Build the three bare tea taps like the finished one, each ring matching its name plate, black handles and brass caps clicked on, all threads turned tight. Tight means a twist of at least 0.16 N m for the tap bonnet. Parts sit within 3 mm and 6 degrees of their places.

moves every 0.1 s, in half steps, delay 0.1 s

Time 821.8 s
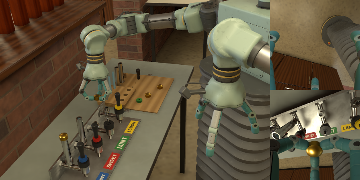C530 R449660508495599484592511537024t500479631i517509632m483509632e483612581 L542623407500600500450500587142t500582647i571459647m429459647e595581364

R434496418495492506500
R453506442496494504500
R474520467
R491518486
R500510497
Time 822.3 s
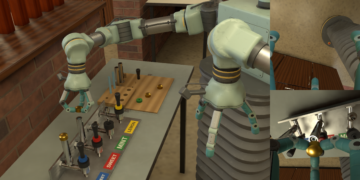C530 R435661492493598480590514541024t500479631i517509632m483509632e478613563 L542623407500600500450500587142t500582647i571459647m429459647e595581364

R503500503499500501500
R503498503
hold
R503500500
R503508500
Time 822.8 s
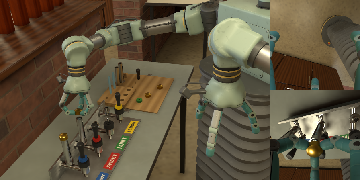C530 R435663491493598480590515541024t500479631i517509632m483509632e478614563 L542623407500600500450500587142t500582647i571459647m429459647e595581364

R504518501
R504520501i491494494m510494493
R503516503
hold
R501502499
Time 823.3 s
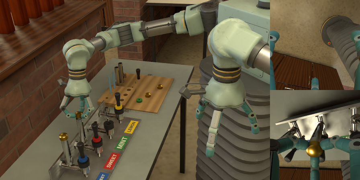C530 R435666491493598480590515541024t500479632i517509632m483509632e478616563 L542623407500600500450500587142t500582647i571459647m429459647e595581364

R500498494
R500498492503500500500
R500498492511500497500
R500500494521500492500
R501502496529500489500
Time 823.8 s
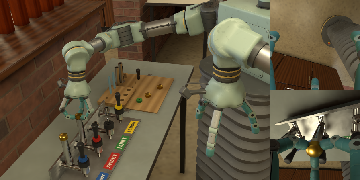C530 R435667491493598481590514542024t500479632i517509632m483509632e478615561 L542623407500600500450500587142t500582647i571459647m429459647e595581364

R501502499534500488500
R503504500525500491500
R503504503
Rm509494494
hold
